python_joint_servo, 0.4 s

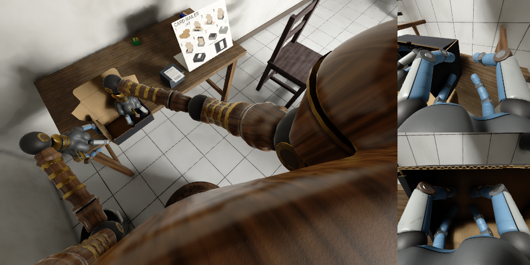R joints 0 42 -52 63 32 -93 -14, 708 62 819, 0 -2 -100, 52 85 -2, 51, tips 0 -37 177, 33 0 176, 0 33 176, -34 0 177. L joints 54 8 -42 109 29 -102 -35, 612 276 881, 25 -35 -90, -79 46 -40, 66, tips 0 43 179, 42 0 179, 1 -43 179, -42 0 179. Torso joints 461. Base. Camera 85 -27 1683, 37 -20 -91, -47 -88 0
right.servo_j([0.006, 0.734, -0.914, 1.106, 0.551, -1.616, -0.241])
right.gripper.move(0.051)
right.move_thumb(0.000, -0.037, 0.177)
right.move_index(0.033, 0.000, 0.176)
right.move_middle(0.000, 0.033, 0.176)
right.move_ring(-0.034, 0.000, 0.177)
left.servo_j([0.949, 0.132, -0.728, 1.911, 0.506, -1.786, -0.616])
left.gripper.move(0.066)
left.move_thumb(0.000, 0.043, 0.179)
left.move_index(0.042, 0.000, 0.179)
left.move_middle(0.001, -0.043, 0.179)
left.move_ring(-0.042, 0.000, 0.179)
torso.move(0.461)
base.move(0.000, 0.000, 0.000)

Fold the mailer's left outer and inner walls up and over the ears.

right.servo_j([0.012, 0.721, -0.915, 1.099, 0.551, -1.586, -0.257])
right.gripper.move(0.057)
right.move_thumb(0.000, -0.038, 0.178)
right.move_index(0.038, 0.000, 0.178)
right.move_middle(0.000, 0.038, 0.178)
right.move_ring(-0.037, 0.000, 0.178)
left.servo_j([0.751, 0.383, -0.802, 1.807, 0.407, -1.951, -0.349])
left.gripper.move(0.067)
left.move_thumb(0.000, 0.042, 0.179)
left.move_middle(0.001, -0.044, 0.179)
torso.move(0.460)
